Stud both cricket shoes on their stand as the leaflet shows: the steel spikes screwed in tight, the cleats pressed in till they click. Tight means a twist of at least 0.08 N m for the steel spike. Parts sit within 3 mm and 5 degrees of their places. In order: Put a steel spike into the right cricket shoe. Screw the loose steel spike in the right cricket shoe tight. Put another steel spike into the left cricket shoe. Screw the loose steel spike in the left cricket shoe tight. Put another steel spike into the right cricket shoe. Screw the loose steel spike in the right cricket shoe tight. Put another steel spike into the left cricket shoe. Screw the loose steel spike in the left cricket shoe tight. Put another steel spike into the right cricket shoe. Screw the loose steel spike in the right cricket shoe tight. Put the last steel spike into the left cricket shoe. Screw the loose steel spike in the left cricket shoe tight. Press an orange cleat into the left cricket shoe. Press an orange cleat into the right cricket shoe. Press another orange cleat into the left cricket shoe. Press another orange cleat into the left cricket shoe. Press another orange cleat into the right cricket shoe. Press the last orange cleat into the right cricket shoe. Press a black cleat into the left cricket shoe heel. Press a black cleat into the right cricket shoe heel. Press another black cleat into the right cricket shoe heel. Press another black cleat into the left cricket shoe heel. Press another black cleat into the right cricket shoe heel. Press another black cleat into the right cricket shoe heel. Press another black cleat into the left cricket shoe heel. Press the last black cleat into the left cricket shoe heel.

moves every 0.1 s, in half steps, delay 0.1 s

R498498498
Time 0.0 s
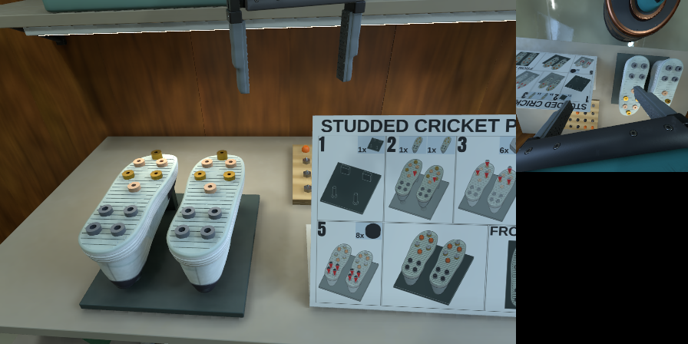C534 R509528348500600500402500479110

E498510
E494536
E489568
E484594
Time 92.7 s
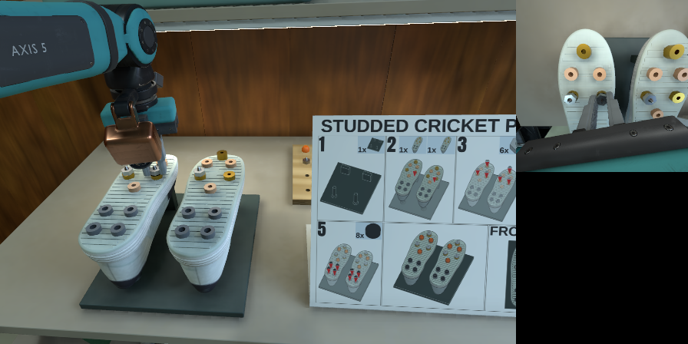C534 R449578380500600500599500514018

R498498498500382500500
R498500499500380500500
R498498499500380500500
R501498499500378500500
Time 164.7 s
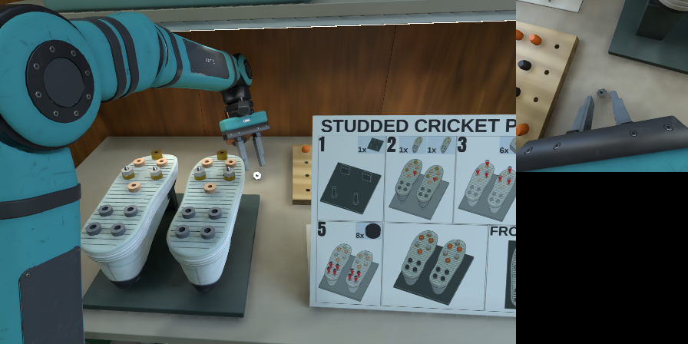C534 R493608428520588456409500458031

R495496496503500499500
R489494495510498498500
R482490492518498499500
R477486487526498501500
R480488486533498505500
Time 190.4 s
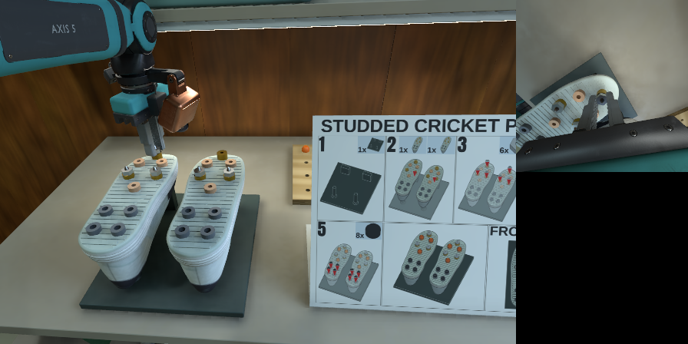C534 R444578399500600500550500587018

R499496498500620500500
R499496499500614500500
R498496499500576500500
R498496499500534500500
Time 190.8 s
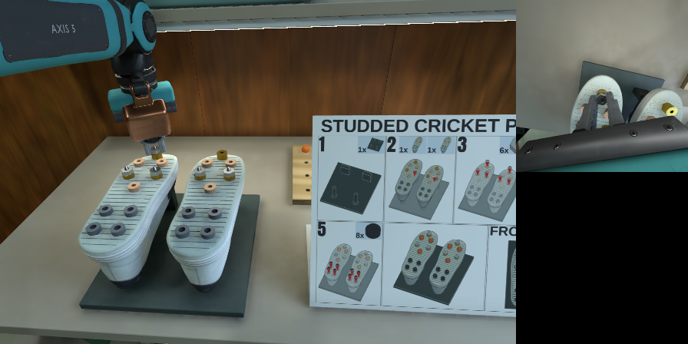C534 R444578399500600500596500528018

hold
hold
hold
R498498498500500500500
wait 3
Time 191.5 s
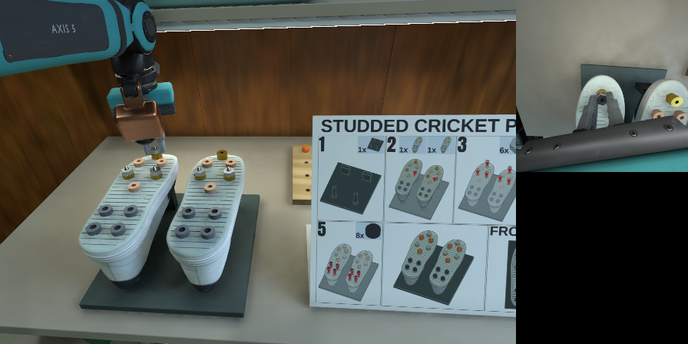C534 R444578399500600500598500520018

R498498498500500500500
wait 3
R498496498500458500510
R498496500500416500509
R498496499500388500500
R501498498500382500500
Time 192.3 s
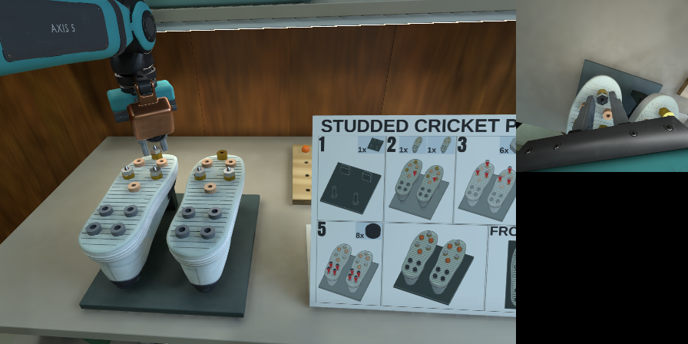C534 R444577399500600500585500552027

R500498497500380500500
R500498497500380500500
R499498498500380500500
R499498498500380500500
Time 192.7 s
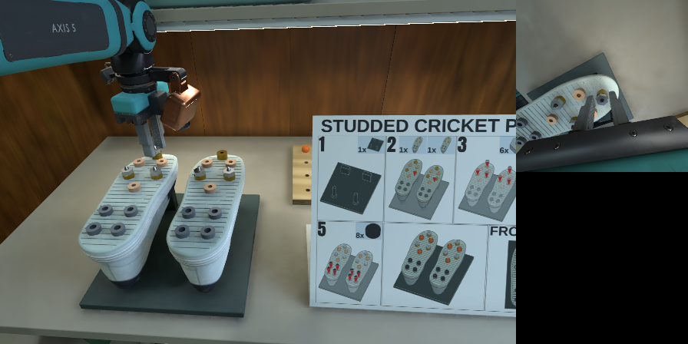C534 R444577399500600500523500597027

R500498498502378500500
R500498498502378500500
R499496496502380501500
R499496497500380500500
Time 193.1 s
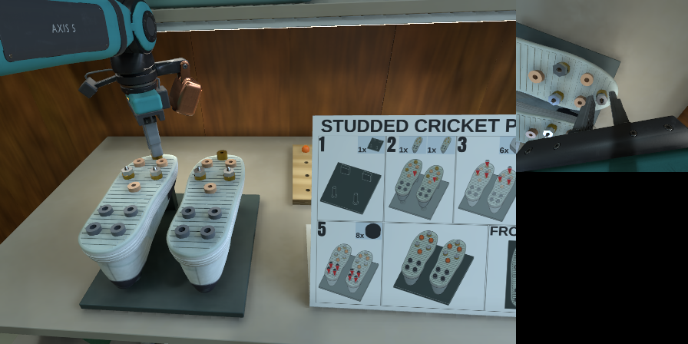C534 R444578399500600500445500584027

R500498497500380500500
R500498500500378500500
R499498498500378500500
R499498498500378500500
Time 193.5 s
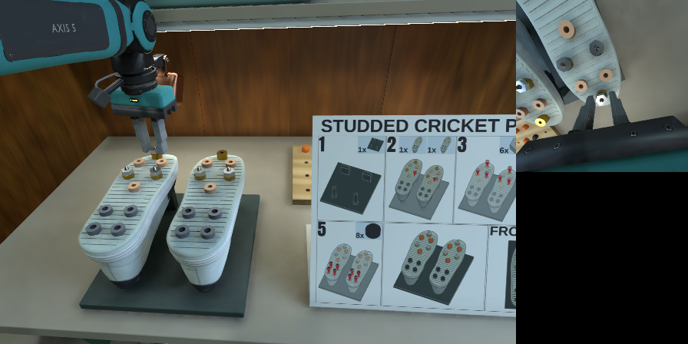C534 R444577400500600500402500519027

R500498496500380500500
R500498498500380500500
R501498498500380500500
R501498498500378500500
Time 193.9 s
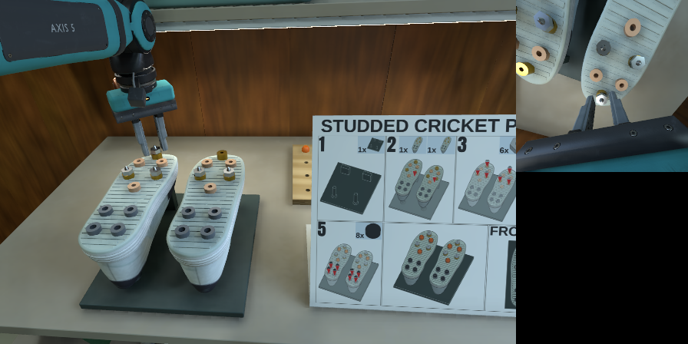C534 R444577399501600500418500442027

R500498497499378502500
R499498498500380500500
R499498498500380500500
R500498498500380500500
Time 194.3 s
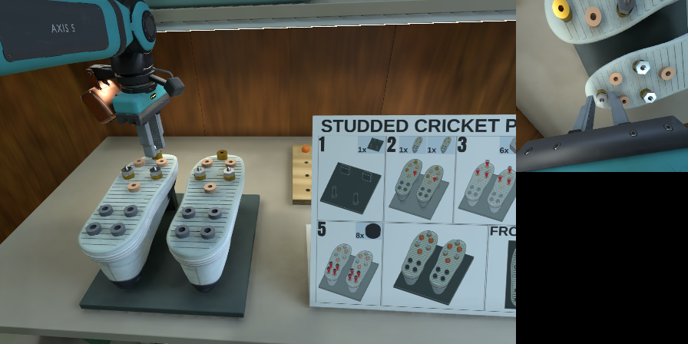C534 R444578399501600500485500401027

R500496498500378500500
R500498498500382500500
R501498498500416500500
R499498497500458500500
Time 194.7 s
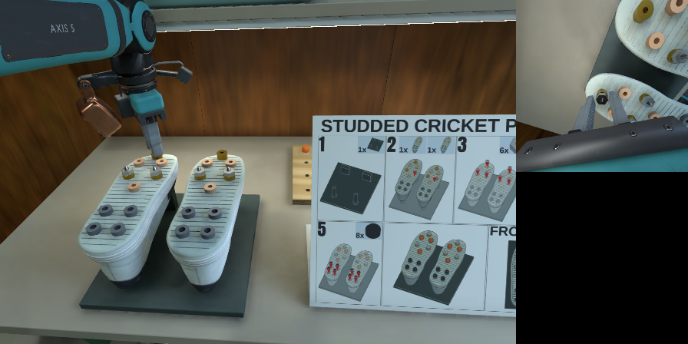C534 R444578399500600500559500419027

hold
hold
hold
R500498500500544500486
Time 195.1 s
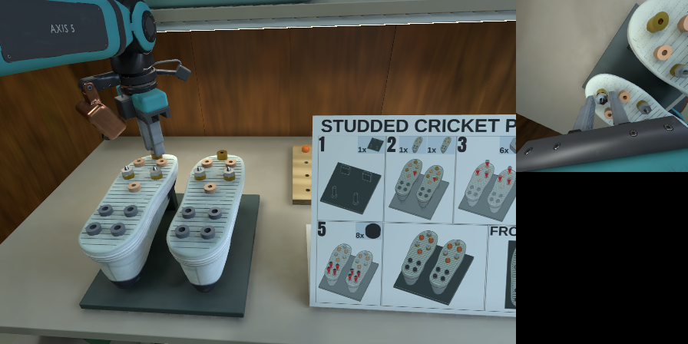C534 R444577399500600500567500426027

R500498500500586500500
R498498499500610500500
R499498497500614500500
R501498498500614500493
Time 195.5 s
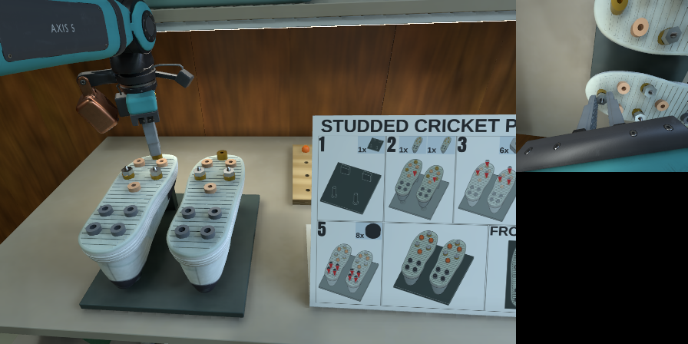C534 R444577399500600500520500402018

R500498498500614500504
R500498498500614500500
R499498498500614500500
R499498498500614500500
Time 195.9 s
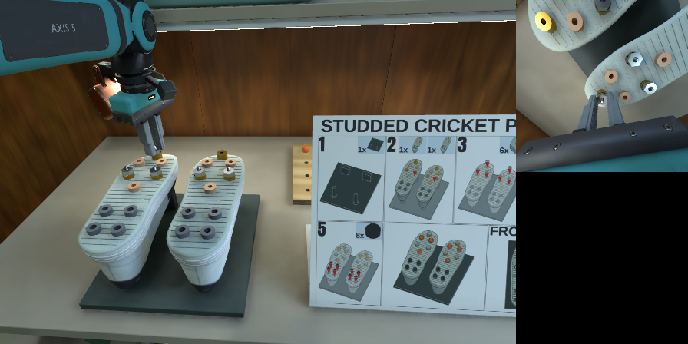C534 R444578399500600500447500415018

R499498498501614502500
R500498497501614501500
R499498497500614500500
R499498497500614500500
